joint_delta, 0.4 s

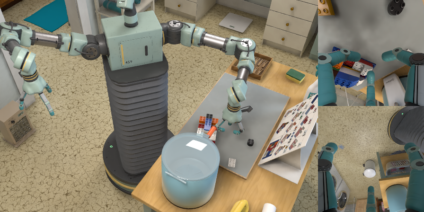R joints 7 114 8 109 -102 118 71, 322 -477 339, 0 0 -100, 0 100 0, 142, tips 0 -82 147, 71 41 147, -71 41 147. L joints 89 56 -97 95 -121 96 40, 513 353 93, 3 -2 -100, 86 51 2, 47, tips 0 32 132, 27 -16 132, -27 -16 132. Torso joints 405. Base. Camera 1474 -262 1426, -66 18 -73, 28 96 -1

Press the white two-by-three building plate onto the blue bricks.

R503501499500500502498500 L479305484129558484315501t500499500i500500500m499500500 T499 B500500500
